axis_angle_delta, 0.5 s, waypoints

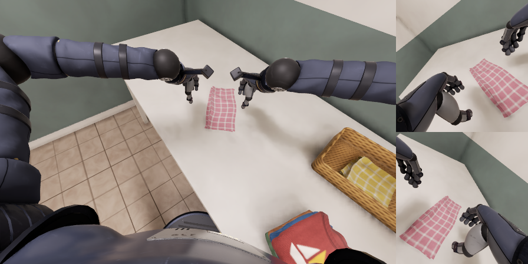R 574 -95 136, 4 11 -99, 99 10 5, 52, tips 15 13 124, 21 80 125, 4 80 125, -12 81 121, -27 82 109. L 573 94 136, 4 -10 -99, -99 9 -5, 52, tips 15 -14 124, 21 -80 125, 4 -80 125, -13 -80 121, -27 -82 109. Base. Head 8 56. Camera 121 10 554, 55 8 -83, 14 -99 0

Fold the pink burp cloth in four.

right position: 7.2 2.8 -8.5; rotation: 0.69 0.12 0.71 14.0; gripper: 5.2; thumb: 0.0 0.0 0.0; index: 0.0 0.0 0.0; middle: 0.0 0.0 0.0; ring: 0.0 -0.1 0.0; little: 0.0 0.0 0.0
left position: 7.0 -7.2 -8.5; rotation: -0.70 0.14 -0.70 14.2; gripper: 5.2; thumb: 0.0 0.0 0.0; index: 0.0 0.0 0.0; middle: 0.0 0.0 0.0; little: 0.0 0.0 0.0
base: 0.0 0.0 0.0
